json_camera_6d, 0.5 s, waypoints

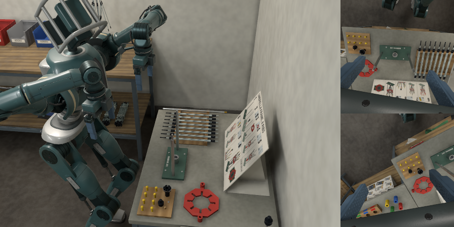R -233 40 1210, 7 81 59, 38 -57 73, 110. L -102 -135 1416, 2 82 58, 30 -56 78, 110. Base. Camera 1149, -2 -82 -58
{"right": {"position": [-0.233, 0.040, 1.210], "rotation": [-0.923, -0.171, 0.345, 0.379, -0.565, 0.733], "gripper": 0.110}, "left": {"position": [-0.102, -0.135, 1.416], "rotation": [-0.955, -0.156, 0.252, 0.296, -0.556, 0.777], "gripper": 0.110}, "base": [0.000, 0.000, 0.000]}

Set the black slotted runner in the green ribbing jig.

{"right": {"position": [-0.226, 0.116, 1.194], "rotation": [-0.826, -0.192, 0.531, 0.523, -0.612, 0.593], "gripper": 0.110}, "left": {"position": [-0.102, -0.135, 1.416], "rotation": [-0.955, -0.156, 0.252, 0.296, -0.556, 0.777], "gripper": 0.110}, "base": [0.000, 0.000, 0.000]}
